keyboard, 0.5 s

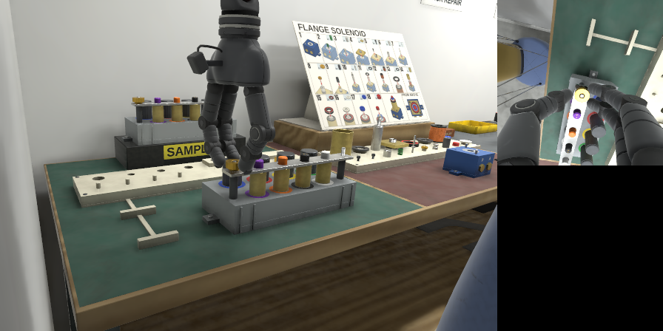R -14 147 544, 0 100 0, -65 0 76, 26, tips 0 -25 176, 15 23 178, -15 24 178. Base. Camera 268, 1 28 96, 100 -4 0

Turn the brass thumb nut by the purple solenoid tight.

> e4 x7 thumb 0 3 -1 index 0 -3 0 middle 0 -5 -1
